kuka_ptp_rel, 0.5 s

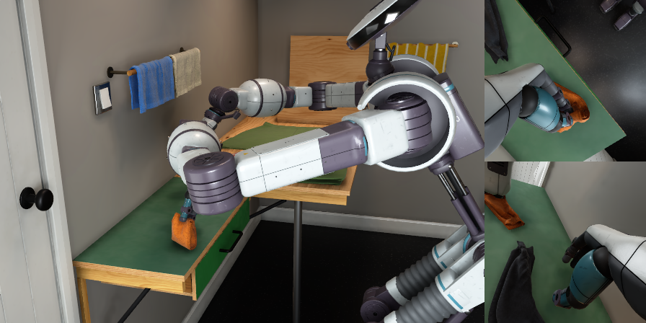R joints 102 54 -71 106 76 -59 6, 756 -166 901, 0 -1 -100, 71 70 -1, 61, tips 21 17 153, 30 99 154, 6 98 154. L joints 108 37 -84 105 72 -103 -30, 669 179 859, 10 78 -62, 7 62 78, 0, tips 21 -46 154, 30 -64 155, 5 -60 153. Torso joints 377. Base. Camera 110 1500 1491, 27 -91 -31, -96 -27 -2

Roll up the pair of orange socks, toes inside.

R: PTP_REL {A1 -0.09, A2 -0.03, A3 -0.06, A4 0.02, A5 -0.11, A6 0.05, A7 0.06}
R: GRIP(61.1)
L: PTP_REL {A1 5.11, A2 -6.02, A3 -12.01, A4 -4.46, A5 0.08, A6 0.00, A7 7.02}
SET_torso({t1 1.1})
